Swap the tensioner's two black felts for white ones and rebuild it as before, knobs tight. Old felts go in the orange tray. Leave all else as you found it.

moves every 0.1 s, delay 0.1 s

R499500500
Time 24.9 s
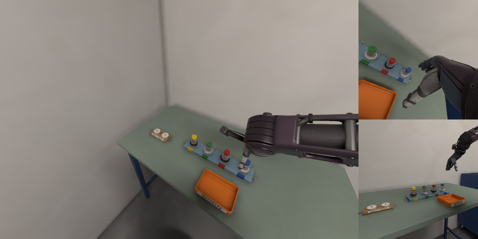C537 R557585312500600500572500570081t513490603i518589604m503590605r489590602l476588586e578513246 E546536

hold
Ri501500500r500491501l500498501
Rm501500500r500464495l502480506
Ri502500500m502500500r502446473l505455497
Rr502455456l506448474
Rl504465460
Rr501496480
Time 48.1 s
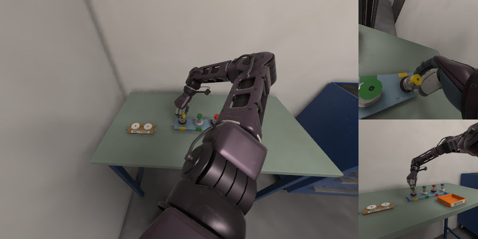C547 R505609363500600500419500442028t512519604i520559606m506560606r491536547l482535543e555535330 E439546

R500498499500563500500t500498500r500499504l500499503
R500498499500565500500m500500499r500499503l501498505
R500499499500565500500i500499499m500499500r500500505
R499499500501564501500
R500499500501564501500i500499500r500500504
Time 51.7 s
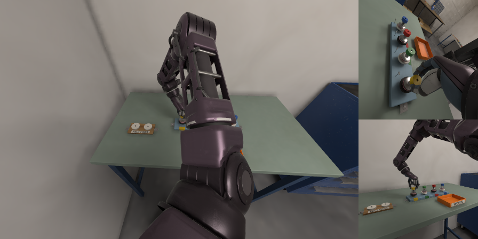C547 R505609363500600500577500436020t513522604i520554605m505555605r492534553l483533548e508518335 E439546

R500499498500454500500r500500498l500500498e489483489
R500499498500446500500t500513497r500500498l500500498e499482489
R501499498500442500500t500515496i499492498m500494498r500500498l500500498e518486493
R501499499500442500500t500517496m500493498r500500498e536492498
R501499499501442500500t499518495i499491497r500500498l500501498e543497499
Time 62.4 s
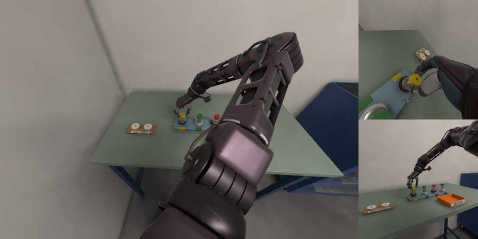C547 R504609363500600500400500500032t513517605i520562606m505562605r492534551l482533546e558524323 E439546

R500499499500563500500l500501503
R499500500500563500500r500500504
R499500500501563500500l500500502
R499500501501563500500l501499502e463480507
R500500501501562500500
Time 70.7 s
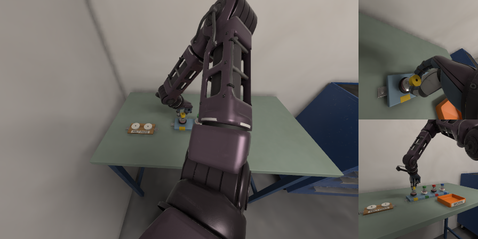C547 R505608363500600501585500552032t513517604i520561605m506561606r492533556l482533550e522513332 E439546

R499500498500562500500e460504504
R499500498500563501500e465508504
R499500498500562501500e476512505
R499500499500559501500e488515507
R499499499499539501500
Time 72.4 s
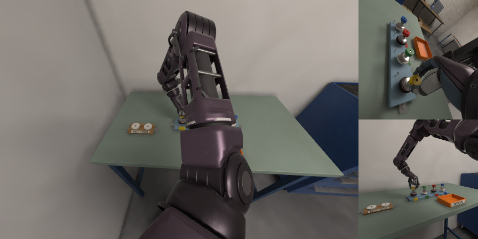C547 R505609363500600500574500433022t513520605i520555606m505555606r492534556l482533550e508518335 E439546

R499500499501493500500t501513496i499495498m500493497
R500500499501482500500t501514496i499493498m499492497r500500498l500500498
R500499498501468500500r500500498l500500498
R500499499500455499500r500500498e489483489
R500499498500446499500t499514496r500500498l501500498e499482489
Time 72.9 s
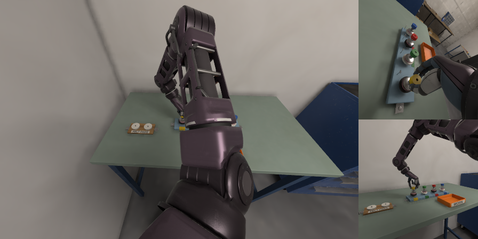C547 R505609363500600500593500464020t514522604i520554605m504554605r492534552l482533547e506514333 E439546

R500499498500442499500t499516496i499492498m500492498r500500498e518486493
R500499498500442500500t499518495i499491497m500491497r500500498l500501498e535492497
R500499499500442500500m500490496r500500498l500500498e543496499
R500499499500443500500t498518494l500500498e548499498
R500499499500442500500r499501498l500501498
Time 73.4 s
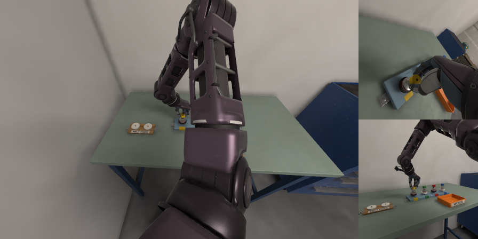C547 R505609363500600500583500555019t514522604i520554605m504554606r492533549l482534544e520510330 E439546

R500499499501442500500l500501499
R500498498501442500500
R500498499500442500500
R500498499500442500500
R500498499501442500500r500501499e537500485
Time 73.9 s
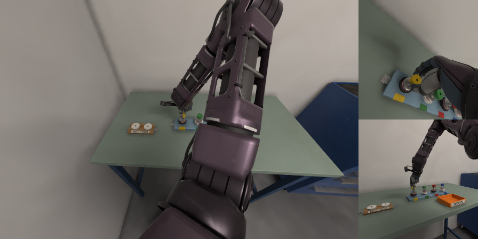C547 R504608363500600499502501600019t514522604i520554605m504554606r491534548l482535543e538507325 E439546

R500498499501443500500
R500498499501442500500
R500498499500442500500
R500498499500441500500
R500498499500442499500
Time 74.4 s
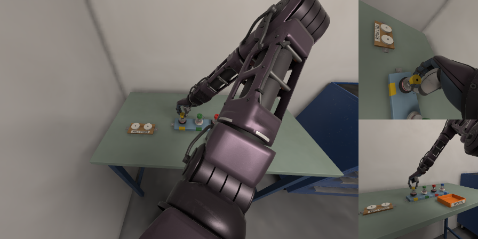C547 R504608362499600500419500559019t513522604i520554605m504555606r492535547l482535543e555514320 E439546

R500498499501442499500
R500498500501442500500
R499498500500442500500t498518495m501490496r500501500
R499498500500442500500
R499498500500442500500
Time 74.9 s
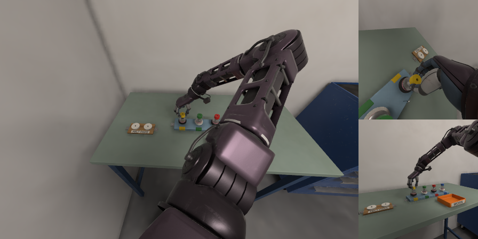C547 R504608362500600500405500468019t513523604i520554605m505555606r492536547l482535543e557529326 E439546

R499498499500442500500
R499498500500454499500
R499498500500474499500
hold
hold
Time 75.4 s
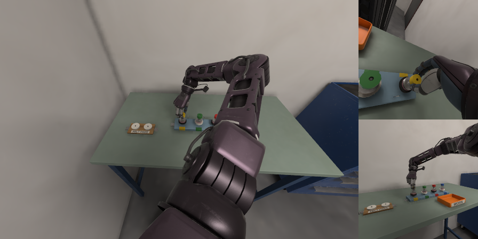C547 R505608362500600500441500419019t512523604i521554605m506556606r492536547l482535543e552540333 E439546

hold
R498498499500504500500t500509498i499495499m500494498
R498498499500508500500t501500500i500499500m500499500
R498498499500517500500t500498500i500502500m500502500
R499498499500527501500t500496500i500504500m500504500
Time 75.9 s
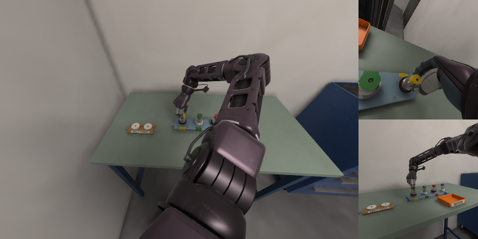C547 R504608362500600500434500425022t512521605i521555606m506557606r492536547l482535543e552538332 E439546

R499499499500542501500t500495499i499506499m500506499r500500501l500500501
R499499499500554500500i499506500m499505499r500497503l501498502
R499499499500561500500t501498500i499503500m499502499r500498505l500499504
R500499499500563500500r500499503l500499503
R500500499500563501500m500499500r500500502
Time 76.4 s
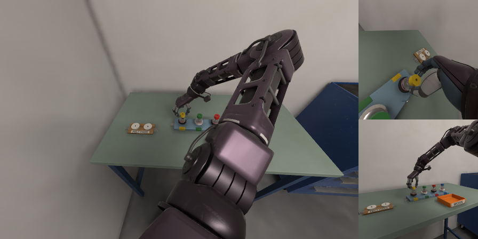C547 R504608362500600500400500500032t512517604i520562605m505562605r492534551l482533546e557522323 E439546

R500500499500563501500m500499500r500500502l500500501
R499500500500562500500l500500501
R499499500500562500500l500500501
R499500501500562500500r500500502l500500501e463479508
R499500500501563500500l500500501
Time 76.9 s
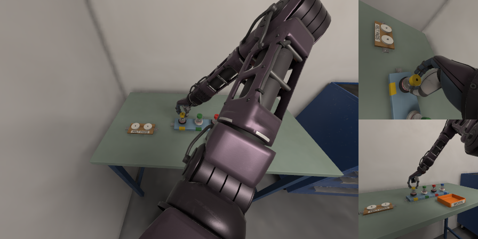C547 R504608362499600499449500586032t513517605i520561605m505562605r492534553l482533548e548509321 E439546

R500500500501563499500r500500502l500500501
R500500499500563499500l501500501e460500516
R501500500500562500500
R500500499500563500500l501500501e465509517
R500500499500563500500
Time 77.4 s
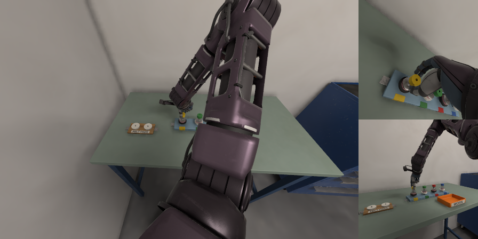C547 R505608363499600500549500587032t513517605i520561605m505562605r492534555l482533549e530509328 E439546

R499500498500562500500e472515515
R500500498499563500500e468511511
R500500498499563500500e462506507
R499500498499562500500e463506505
R499500498500563500500e466508504
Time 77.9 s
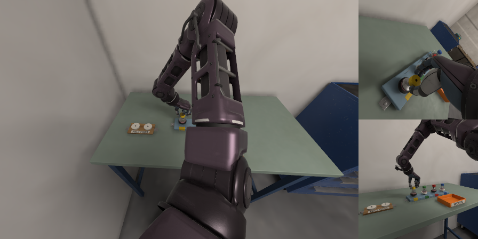C547 R505608363500600500600500503032t513517605i520561605m505562605r492534555l482533550e514514333 E439546

R499500498500562501500e478513506
R499499499500559501500e486514506
R499500499499539501500
R500499499500518501500
hold
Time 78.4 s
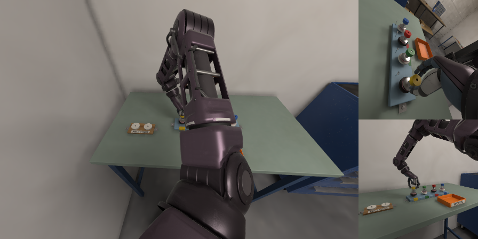C547 R505608362500600500574500433032t513517605i520561605m505562605r492534555l482533550e508518335 E439546

R500499498500500500500
hold
hold
hold
Rt500505500i500495500m500495500
hold
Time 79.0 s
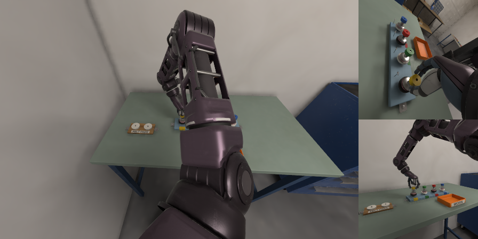C547 R505608362500600500574500433032t513517605i520561605m505561605r492534555l482533550e508518335 E439546

Rt500505500i500495500m500495500
Rt500502500i500495500m500495500
Rt500499500i500499500m500495500
Rt500504499i500498499m500499499
Rt501512497i499496498m500497498r500500499l500500499
Rt501518495i499493498m500494497r500500497l500500498
R500499499500494500500t501514497i499494499m500495498
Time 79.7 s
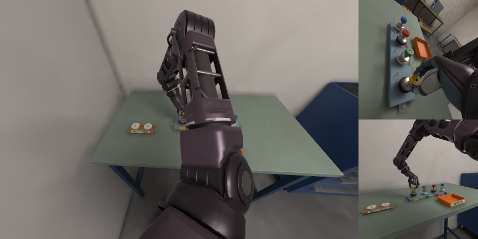C547 R505608362500600500574500433022t513522604i520556605m505556605r492534555l482533549e508518335 E439546

R500499498500483500500m500494498l500500498
R500499498501467500500r500500498l501500498
R500498498501452500500t500513496i499494498r500500498
R501498498500443500500r500500498l500500498e505482490
R501498499500440499500t500515496i499493498m500493498r500500498l500500498e522486494
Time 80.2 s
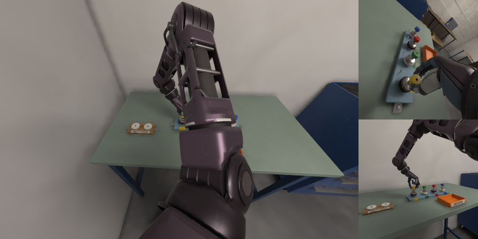C547 R505608362500600500596500474021t514522605i520556605m505555605r492533551l483533546e506512331 E439546

R501498499500439500500t500517495i499492498m500492497r500500498e542493498
R501497499500438500500r500500498l500501498e548497498
R500497499501439500500r500501498e548498495
R500497499501439500500t499518494
R499497499501438500500
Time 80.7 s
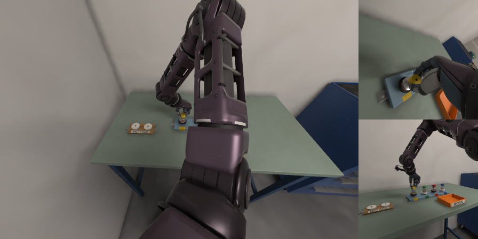C547 R505608363500600500574500568020t514522604i520555605m506555605r492534548l482534543e526509329 E439546

R499499499500439500500e534491485
R499500499500451500500t500517495r499501499l500501499
R500499499500472500500
R500499499
hold
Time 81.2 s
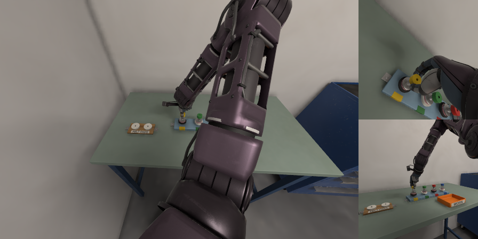C547 R504607362500600499507501600020t513523604i520555605m506556605r491535547l482535543e537507324 E439546

hold
hold
hold
R500497499
R500494499
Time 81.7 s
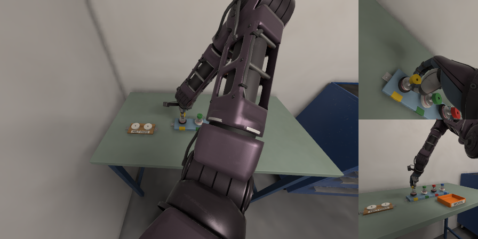C547 R505607362500600499507501600020t513523604i520555605m506556605r491535547l482535542e537506324 E439546

R500488499
R499484501501499500500
R497484509501496500500e503492492
R495487519500493500500e502497497
R494493530500489500500e497502503
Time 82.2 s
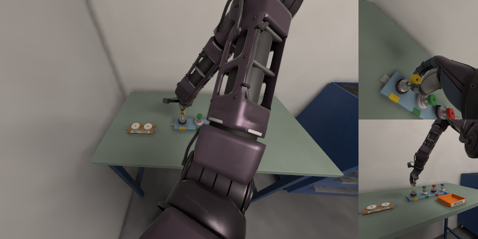C547 R504602365500600500504500600020t513523604i520555605m506556605r491535547l482535542e537503321 E439546

R493499536500487500500e491506509
R492509535500487500500
R493517531500488500500
R495527525501487500500
R496534520501486500500
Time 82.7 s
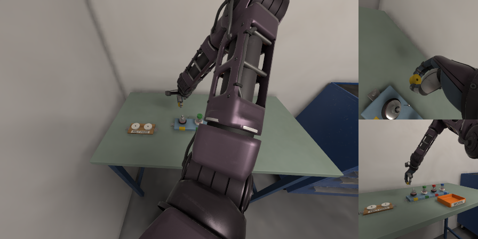C547 R501605380500600499485501599020t513523604i520555605m506556605r491535547l482535542e535510328 E439546

R496541516501485500500
R497542514501486500500
R497537508501490500500t502516495m499491496r500501500
R499528503
R499518499
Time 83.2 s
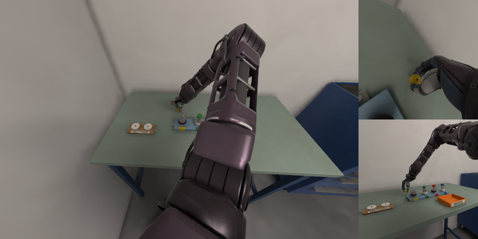C547 R500623387500600500464500593020t513523604i520555605m505556605r491535547l482535542e540529335 E439546

R500511499
hold
hold
hold
Rt500513497i499494499m500494498
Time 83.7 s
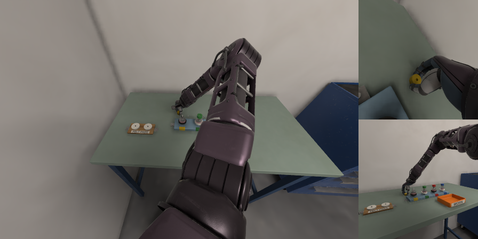C547 R500627387500600500464500593020t514523604i520555605m505555605r491536547l482535542e541532336 E439546

Rt500504499i500498499m500498499
Rt500499500i500501500m500501500
Rt500497500i500503500m500503500
hold
hold
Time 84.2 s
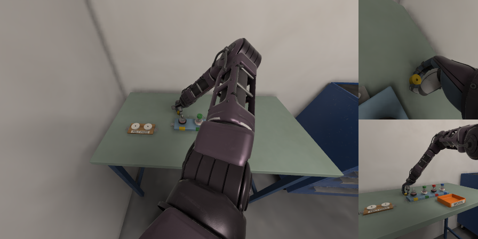C547 R500627387500600500464500593024t514520604i520558605m505558605r491536547l482535542e541532336 E439546

R499499499
R499492499
R500482498r500500501l500500501
R501467493l500499503
R502456486t499500500r500498505l501498505
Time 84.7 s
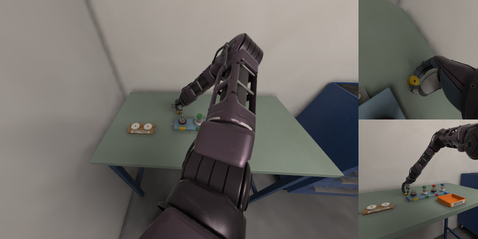C547 R500622386500600500464500593026t513519604i520558605m505559605r491536548l481535543e540526334 E439546

R503453481r500499503l500499503e492452478
R504458478r500498504l501498503e494457477
R505467475m501501500r500498503l501499502
R505477471r500499503l501499502
R506489464499500500500
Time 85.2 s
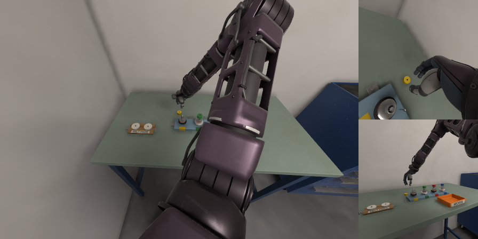C547 R502604376500600501464499593027t513519604i520558605m505559605r492533553l482532548e541508324 E439546

R507499461l500500501
R506510466r500501501l500500501
R504519476
R501522488
R500520495r500500501
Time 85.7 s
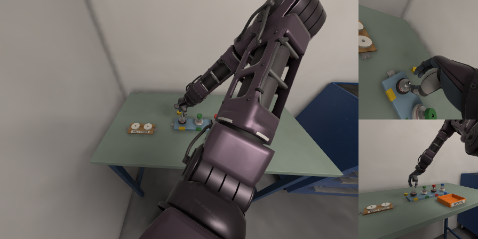C547 R505608363499600500464500593027t513519604i520558605m506559605r492534555l482532550e550511321 E439546

R499515498
R499510499
R499505500
hold
hold
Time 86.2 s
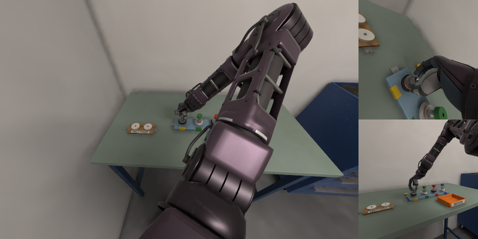C547 R505613363500600500464500593027t513519604i520558605m506559605r492534556l482532550e551516324 E439546

hold
Rt500505500i500495500m500496500
hold
Ri500494500m500496500
Rt500504500i500494500m500495500
Rt500504500i500494500
Rt500504500i500494500m500495500
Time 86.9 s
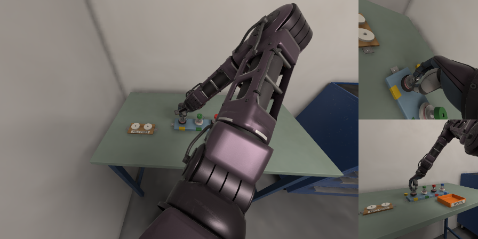C547 R505613363500600500464500593015t513525604i520551606m506554605r492534556l482532550e551516324 E439546

Rt500504500i500494500m500495500
Rt500501500i500496500m500495500
Rt500499500i499499499m500495500
Rt500503499i499496499m500499500
Rt501506498r500500498l500501499
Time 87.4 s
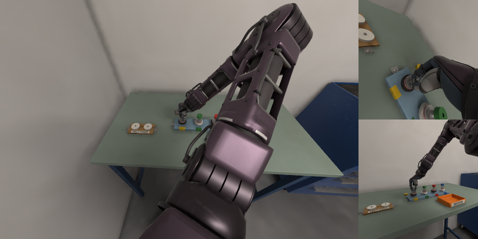C547 R505613363500600500464500593009t512526605i520547606m506548606r492534556l482532550e551516324 E439546

hold
R500498499m499499499r500500498l500500498
R499493499i499496498r500500498l500500498
R499487499t500504499
R499476498
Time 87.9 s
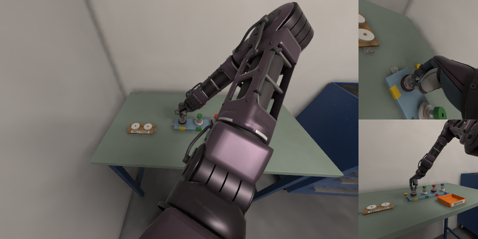C547 R505611363500600500464500593007t512528604i521547606m505549605r492534553l482533547e551514322 E439546

R500468500
R503470509
R506480519
R510492530
R512500535
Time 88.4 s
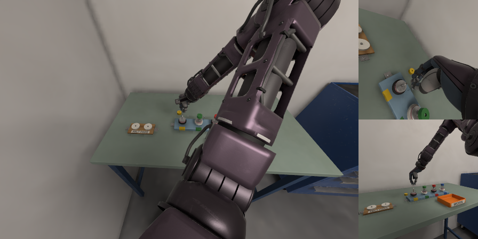C547 R506600367500600500464500593007t512528604i521546606m505548605r492534552l482533547e546504318 E439546

R512509534
R510518530
R508529524
R507536519
R506542516e509541521
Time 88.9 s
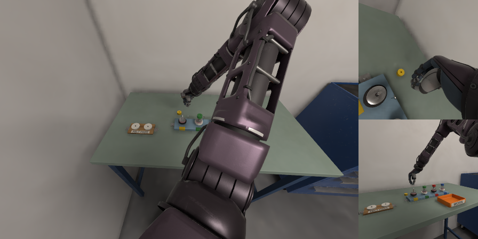C547 R512608382500600499464501593007t512528604i521546606m505548605r492534552l482533547e546514326 E439546

R505542513
R502535508
R500524503
R499513500
R499508499
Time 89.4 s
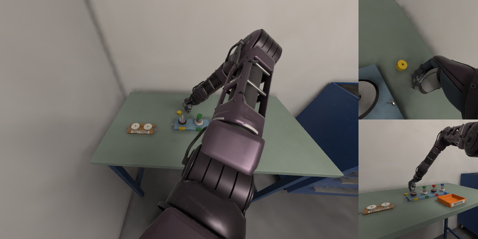C547 R513625386500600500464500593007t512528604i521546606m505548605r492534552l482533547e548529332 E439546

hold
hold
hold
hold
Rt501502500i499498500
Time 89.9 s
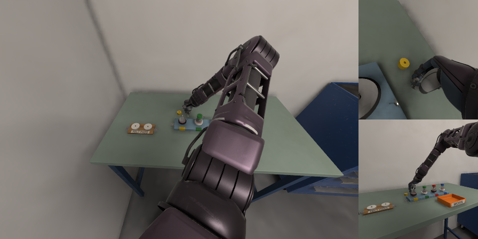C547 R513626386500600500464500593007t512528604i521546606m505548605r492534552l482533547e549530332 E439546

R500499499t501500500i500499500m500499500
R500498499t500498500i500502500m500502500
R500497499t500496500i500504500m500505500
R499492499t500490500i501515499m500512500r500500501l500500501
R499484498t500488500i500517499m500513500r500500502
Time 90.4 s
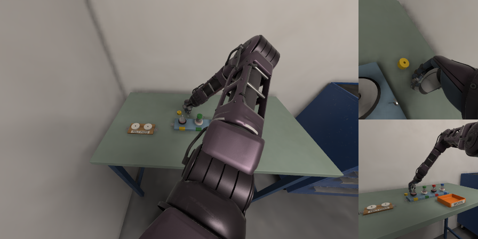C547 R513625386500600500464500593013t512524604i521549606m505551605r492534552l482533547e548529332 E439546

R497470493t501492500i499512499
R495458488t501497500r500500502l500500501
R493455483l501500501
R492460479l501500501
R490470474l501500501
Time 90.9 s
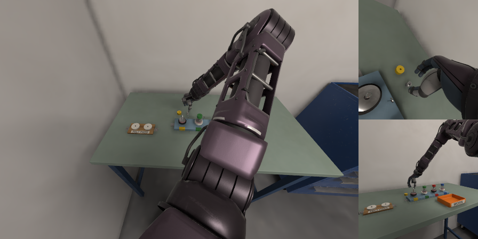C547 R512610382500600500464500593035t513515605i520563605m505563605r492534555l482533549e546512325 E439546

R489480469l500500501
R487491464e504488487
R486500462
R488511468
R491519478
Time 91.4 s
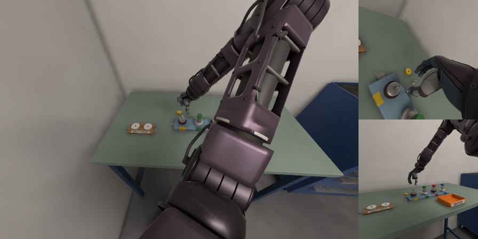C547 R506603367500600500465500593035t513515605i520563605m505563605r492534555l482533550e548507319 E439546

R495527488
R497530495
R499526498
R499518500
R499509499
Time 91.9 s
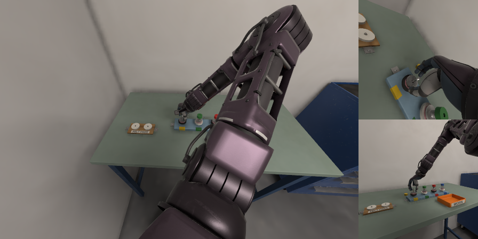C547 R504615362500600500464500593035t513515605i520563605m505563605r492534555l482533550e552519325 E439546

hold
hold
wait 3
R500499500
R499500501
hold
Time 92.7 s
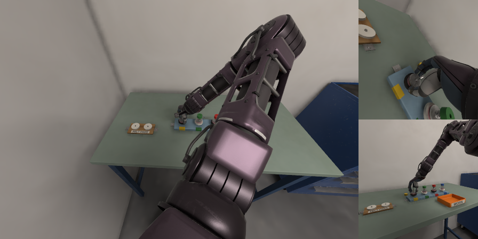C547 R504617363500600500464500593035t513515605i520563605m505563605r492534555l482533550e552520325 E439546

R499500500
hold
hold
Rt500505500i500496500m500495500
hold
Rt500505500i500496500
